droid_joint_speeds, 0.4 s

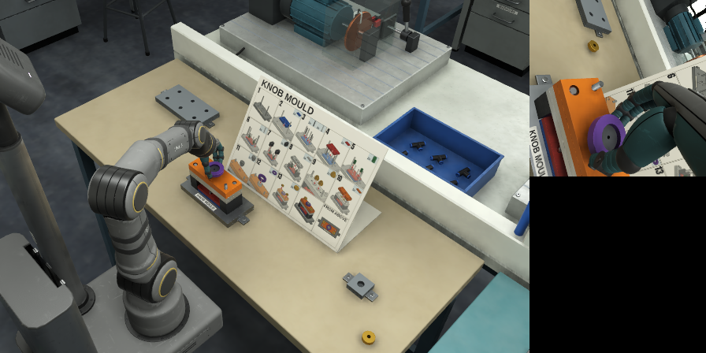R joints -19 -10 10 127 -9 29 4, 395 179 122, 3 -13 -99, 87 49 -4, 43, tips 13 8 104, 17 64 105, 4 63 105. Torso joints 487. Base. Camera -243 -663 1151, 49 50 -71, 72 -70 0

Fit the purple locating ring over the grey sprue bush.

[0.01, 0.03, 0.01, 0.03, -0.03, -0.06, 0.03, 0.65, -0.003, 0.000, 0.001, 0.003, 0.001, 0.001, 0.000, 0.000, 0.000, 0.000, 0.000, 0.000, 0.000]
